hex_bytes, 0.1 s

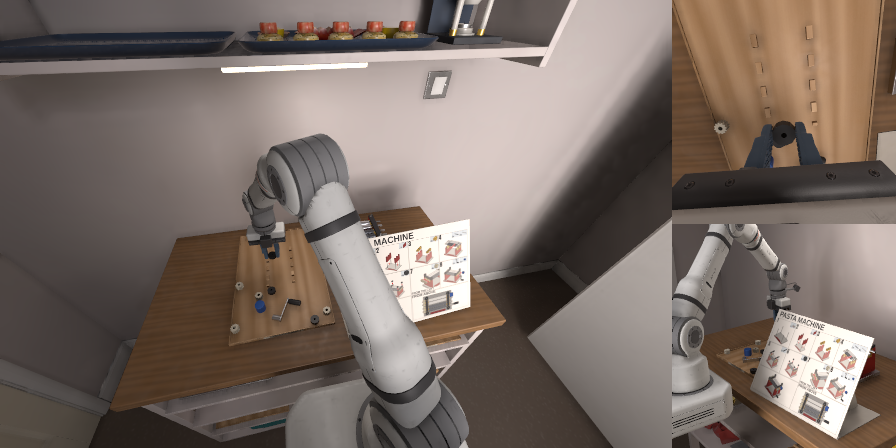R -217 624 543, -1 100 0, 99 1 17, 26. Base. Camera 1608, 0 67 74, 100 0 0

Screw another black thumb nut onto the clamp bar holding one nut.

85B8EB7AF8057EE640FFF800800800
